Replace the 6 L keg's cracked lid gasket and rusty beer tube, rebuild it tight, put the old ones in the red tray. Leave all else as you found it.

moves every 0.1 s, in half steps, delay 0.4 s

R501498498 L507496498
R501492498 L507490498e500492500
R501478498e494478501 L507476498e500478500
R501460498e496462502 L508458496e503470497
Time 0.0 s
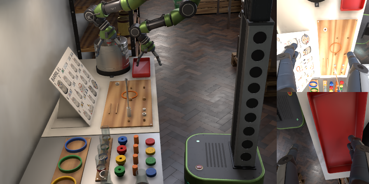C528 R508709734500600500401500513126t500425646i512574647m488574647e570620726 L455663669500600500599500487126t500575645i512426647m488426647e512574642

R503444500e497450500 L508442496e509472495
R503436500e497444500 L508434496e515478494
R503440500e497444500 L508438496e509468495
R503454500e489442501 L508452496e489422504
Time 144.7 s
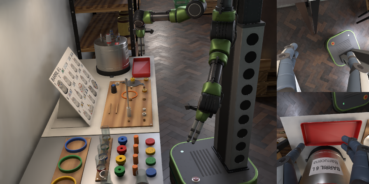C528 R497685745500600502505502400102t500440646i512559647m488559647e577614697 L556717555474594522535488593126t500575645i512426647m488426647e589614590

R436382500499458502500
R415398500500458500500
R393420501500458500500
R379440500500460500500
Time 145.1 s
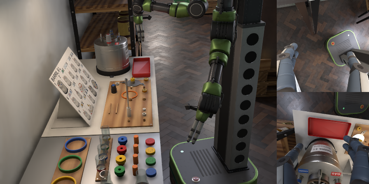C528 R494663745500600502523502403107t500437646i512562647m488561646e578614697 L556717555474594522535488593126t500575645i512426647m488426647e589614590

R369460499500462500500
R366476500500464500500
R372508499499464502500
R388538499500466503500
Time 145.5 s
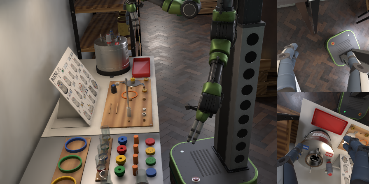C528 R479644745499600502548502412107t500437646i512562647m488562646e563614702 L556717555474594522535488593126t500575645i512426647m488426647e589614590

R422566498500474503500
R454578499500482503500
R483570499
R496554499
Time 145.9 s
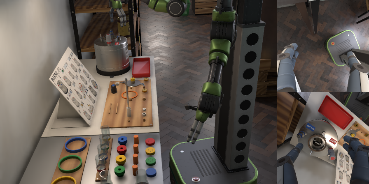C528 R460641745500600501563501422107t500437646i512562647m488562646e549612706 L556717555474594522535488593126t500575645i512426647m488426647e589614590

hold
R503514500
hold
hold
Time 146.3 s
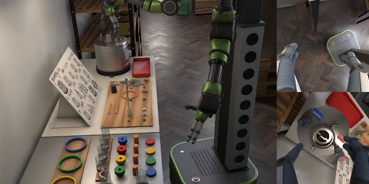C528 R449653744499600501573501431107t500437646i512562647m488562646e544611707 L556717555474594522535488593126t500575645i512426647m488426647e589614590

hold
hold
R502498501500498500500
hold
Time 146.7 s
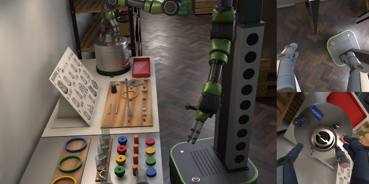C528 R449656744499600501573502431107t500437646i512562647m488562646e545611707 L556717555474594522535488593126t500575645i512426647m488426647e589614590

hold
hold
R501506498m500499500
R501514498t500503500i500498500m500498500
R501524498t500502500
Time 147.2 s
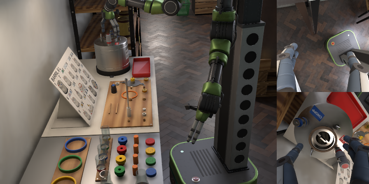C528 R449656744499600501573502432107t500437646i512562647m488562646e545611707 L556717555474594522535488593126t500575645i512426647m488426647e589614590

R502530501t500503500m500498500
R502528501t500501500m500499500
R502522501
Rt500499500
hold
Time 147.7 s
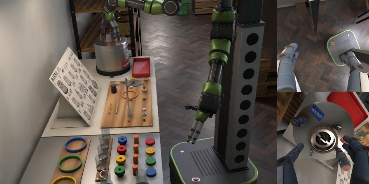C528 R449659744499600501573502432103t500439646i512560647m488560646e545611707 L556717555474594522535488593126t500575645i512426647m488426647e589614590

R501500498
hold
hold
hold
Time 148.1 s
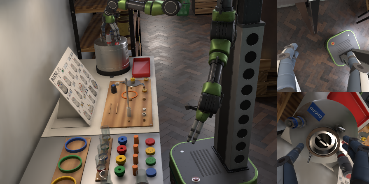C528 R448662744499600501573502432103t500439646i512560647m488559646e545611707 L556717555474594522535488593126t500575645i512426647m488426647e589614590

Rt500504500i500496500m500495500
Rt500512500i500488500m500488500
Rt500503500i500498500m500497500
Rt500502500i500498500m500497500
Rt500501500i500499500m500499500
Rt500504500i500496500m500496500
Rt500503500i500497500
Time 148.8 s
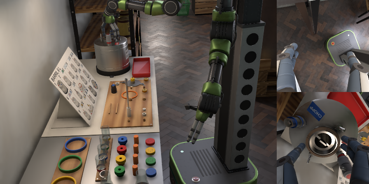C528 R448662744499600501573502432089t500446646i512553647m488552646e545611707 L556717555474594522535488593126t500575645i512426647m488426647e589614590

Rt500501500i500499500m500499500
Rt500502500i500498500m500498500
hold
Rm500497500
Rt500502500
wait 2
R502496501
R502494501
R502490501
R503488500t500503500i500497500
R503486500m500497500
R503484500
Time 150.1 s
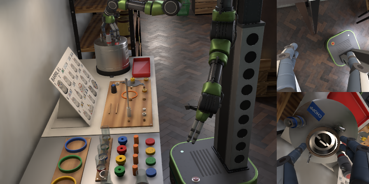C528 R448662744499600501573502432087t500447645i512552646m488551646e545611707 L556717555474594522535488593126t500575645i512426647m488426647e589614590

R503484500t500503500i500497500m500496500
R502482501
R502484501t500503500
R502486501t500503500i500498500m500497500
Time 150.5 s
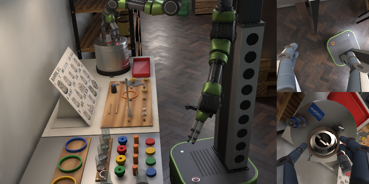C528 R448660744499600501573502432084t500449645i512550646m488550646e545611707 L556717555474594522535488593126t500575645i512426647m488426647e589614590

Ri500498500
Ri500498500m500497500
Ri500498500
hold
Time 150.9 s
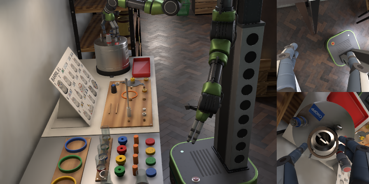C528 R448658744499600501573502432080t500451645i512548646m488547646e545611707 L556717555474594522535488593126t500575645i512426647m488426647e589614590

Rt500502500
hold
R503490500i500499500m500498500
R503478500
R506456499500502500500
R513432500500504500500i500499500
R534428502500514500500
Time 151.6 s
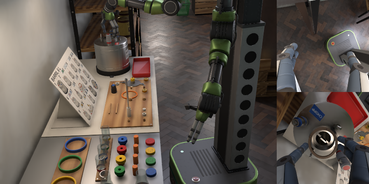C528 R448657744499600501573502432075t500453645i512546646m488545646e545611707 L556717555474594522535488593126t500575645i512426647m488426647e589614590

R567444503500526500500m500498500
R597470504500540500500i500499500
R614490505500546500500
R619500506500548500500
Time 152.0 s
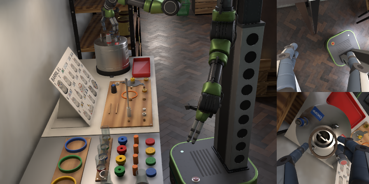C528 R449650744499600501572502431074t500454645i512545646m488545646e545611707 L556717555474594522535488593126t500575645i512426647m488426647e589614590

R620506505500548500500t500502500
R617516505498548499500
R614530502500548497500
R605554500500546497500i500499500
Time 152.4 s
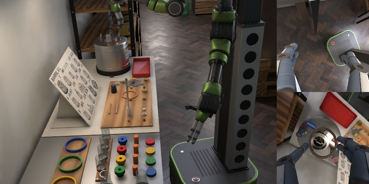C528 R462645745498600502559502419074t500454645i512545646m488544646e552613705 L556717555474594522535488593126t500575645i512426647m488426647e589614590

R592582495501542498500m500498500
R570608490500536500500
R547626487500528500500
R528634484500520500500i500499500
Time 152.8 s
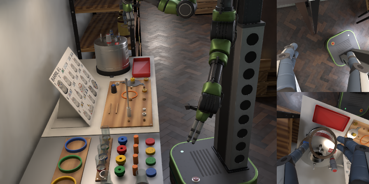C528 R483648746499600501532502405073t500455645i512545646m488544646e569614700 L556717555474594522535488593126t500575645i512426647m488426647e589614590

R517638483500514500500
R508638484500512500500
R507638482500512500500
R505638484500510500500
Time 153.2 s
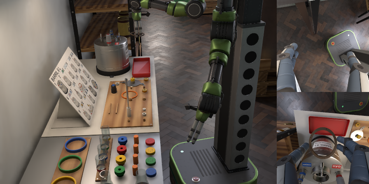C528 R494665744499600502512502401072t500455645i512544646m488543646e578614697 L556717555474594522535488593126t500575645i512426647m488426647e589614590

R507638485500510500500
R507628488500508500500
R505608491
R504582495
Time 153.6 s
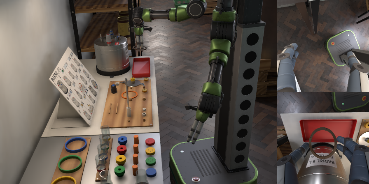C528 R495688741500600502505502400072t500455645i512544646m488543646e576614698 L556717555474594522535488593126t500575645i512426647m488426647e589614590

R503556497
R501532498
hold
R502504501
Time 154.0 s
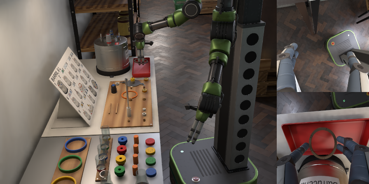C528 R496709739500600502501502400072t500455645i512544646m488543646e569614700 L556717555474594522535488593126t500575645i512426647m488426647e589614590

hold
hold
hold
hold
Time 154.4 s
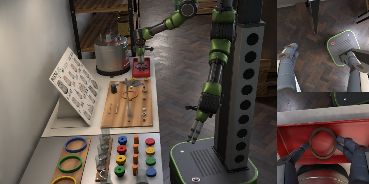C528 R496714739500600502501502400072t500455645i512544646m488543646e567614701 L556717555474594522535488593126t500575645i512426647m488426647e589614590

R502496501m500499500
Rt500499500i500501500m500501500
Rt500497500i500503500m500503500
Rt500496500i500504500m500504500
Rt500495500i500505500m500505500
Rt500489500i500511500m500512500
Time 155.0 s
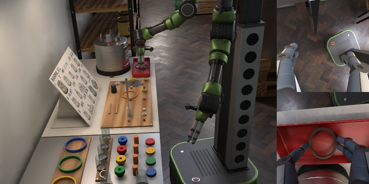C528 R496714739500600502501502400072t500455645i512544646m488543646e567614701 L556717555474594522535488593126t500575645i512426647m488426647e589614590

Rt500488500i500512500m500513500
hold
hold
R503466500500502500500t500502500i500498500m500498500
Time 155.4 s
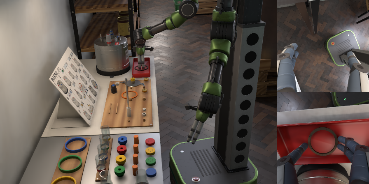C528 R496714739500600502501502400084t500448645i512550647m488549646e567614701 L556717555474594522535488593126t500575645i512426647m488426647e589614590

R501430498t500511500i500489500m500488500
R500392500499504502500t500512500i500488500m500487500
R500370500499504502500t500512500i500488500m500488500
R499358502497506500500t500512500i500488500m500488500
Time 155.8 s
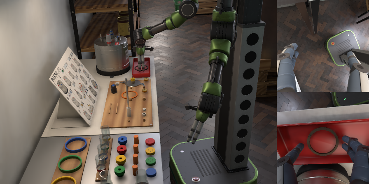C528 R496713739500600502501502400101t500440645i512558647m488559646e568614701 L556717555474594522535488593126t500575645i512426647m488426647e589614590

R496352499497508500500t500512500i500488500m500488500
R493352499497510500500t500512500i500488500m500488500
R490352500497512500500t500512500i500488500m500488500
R485352503496512499500t500512500i500488500m500488500
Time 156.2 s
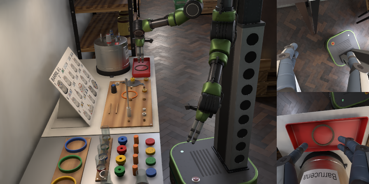C528 R495694739499600501498501400073t500454645i512544647m488544646e575614699 L556717555474594522535488593126t500575645i512426647m488426647e589614590

R478354508496514499500t500505499i500496499m500496499
R462362518496514499500t500518495i500486497m500486497
R445374530496516499500t500503500i500498500m500498500
R422394545494516501500t500516495i500487497m500487497
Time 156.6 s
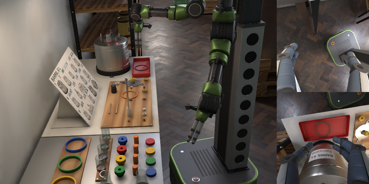C528 R493670739499600500492500400044t500469646i512530647m488530647e576614698 L556717555474594522535488593126t500575645i512426647m488426647e589614590

R404414558494516501500t500496502i500502501m500502501
R390438568494514501500t500495502i500502501m500503501
R383456575497512500500
R380470578497512500500m500503501
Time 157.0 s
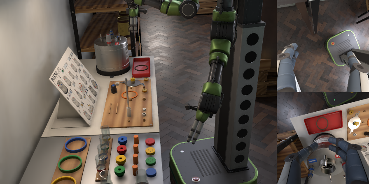C528 R485649743499600498484497401026t500479644i512522645m488522645e563614702 L556717555474594522535488593126t500575645i512426647m488426647e589614590

R381484576497512500500
R392512569497512500500
R408544559499514502500
R440570539499522502500
